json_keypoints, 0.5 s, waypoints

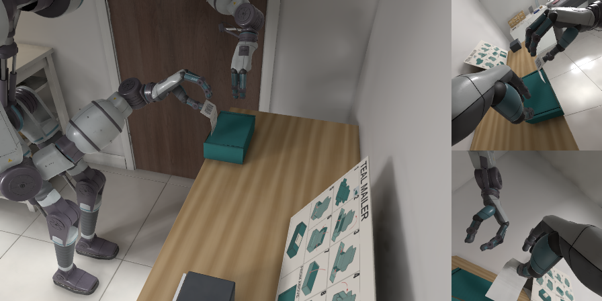R 611 101 999, 91 -1 -41, 41 -1 91, 36, tips 22 18 154, 30 71 151, 6 78 152. L 693 234 966, 0 0 -100, -16 99 0, 25, tips 22 -34 153, 30 -80 155, 6 -80 154. Base. Camera 938 -922 1593, -19 77 -60, 97 25 2
{"right": {"points": [501.6, 102.1, 1047.6, 599.8, 101.3, 973.4, 622.5, 100.7, 1024.1], "thumb": [21.9, 18.4, 154.2], "index": [29.8, 71.2, 150.8], "middle": [5.7, 77.6, 152.2]}, "left": {"points": [692.1, 233.9, 1086.0, 689.0, 256.1, 966.0, 696.0, 211.7, 966.0], "thumb": [21.5, -34.4, 153.2], "index": [29.6, -79.7, 154.8], "middle": [5.8, -79.9, 154.5]}, "base": [0.0, 0.0, 0.000]}

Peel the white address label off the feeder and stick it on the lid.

{"right": {"points": [529.0, 118.0, 1032.1, 630.9, 117.7, 966.0, 646.2, 117.4, 1000.1], "thumb": [20.8, 35.8, 153.1], "index": [29.7, 78.1, 155.4], "middle": [5.5, 78.2, 154.4]}, "left": {"points": [707.1, 219.1, 1073.4, 703.9, 241.2, 953.4, 711.2, 197.2, 953.4], "thumb": [21.1, -35.2, 153.1], "index": [29.6, -80.3, 154.7], "middle": [5.8, -80.0, 154.6]}}
